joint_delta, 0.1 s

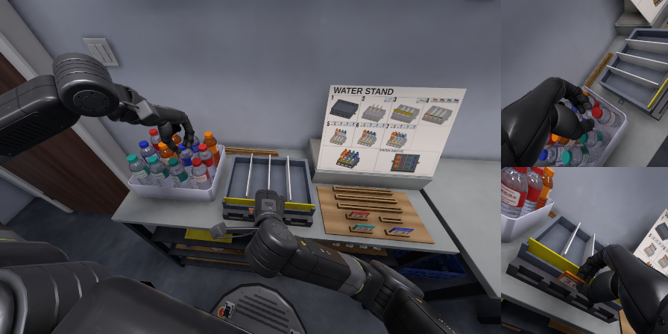R joints 41 5 -76 126 -9 -106 65, 341 86 114, 26 10 -96, 94 20 28, 0, tips 15 39 124, 24 54 125, 6 54 125, -10 43 56, -22 42 51. L joints 111 88 -86 131 86 -75 33, 370 324 281, 0 0 -100, -98 20 0, 15, tips 15 -32 125, 24 -62 125, 7 -62 126, -10 -40 66, -21 -39 59. Torso joints 278. Base. Head 19 45. Camera 93 29 586, 63 23 -74, 32 -95 -1

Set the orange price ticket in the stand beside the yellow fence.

R512432463435484500531500t501512496i499495498m500495497r500500500l501500500 L500499500500500500501499t500499500m500500500l499500500 B500500500
